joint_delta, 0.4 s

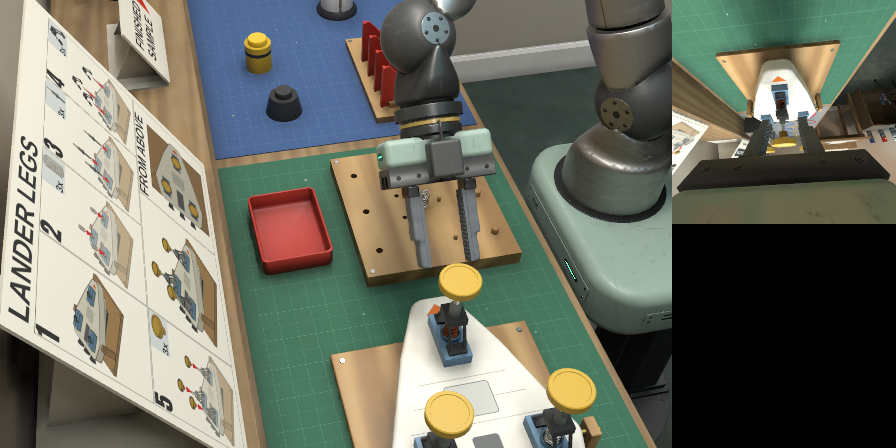R joints 59 27 92 120 20 40 -75, 403 268 160, 0 71 -71, -100 0 0, 40. Torso joints 373. Camera 641 798 796, -15 -67 -72, -98 21 1

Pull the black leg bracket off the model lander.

R403516427504491447503500
